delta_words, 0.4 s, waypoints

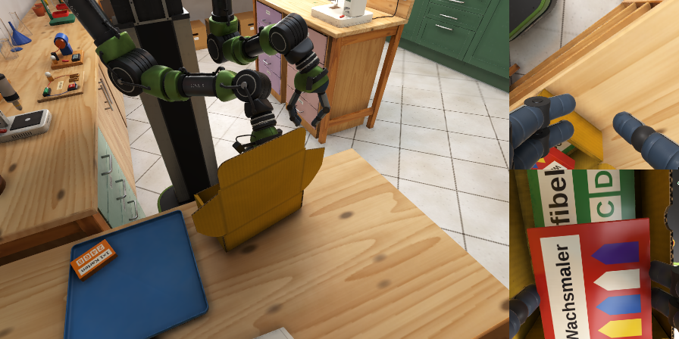R -6 523 526, -11 99 -6, -54 -1 84, 79, tips 0 -48 145, 12 48 147, -12 48 147. L 129 449 671, -5 98 -17, 95 0 -30, 29, tips 0 23 145, 12 -23 147, -12 -23 147. Base. Camera 1407, -3 69 72, 100 5 0

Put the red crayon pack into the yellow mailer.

R right 2 down 63 near 4 close 15t500519499i500485500m500485500 L right 0 open 1t500500500i500500500m500500500 B500500500
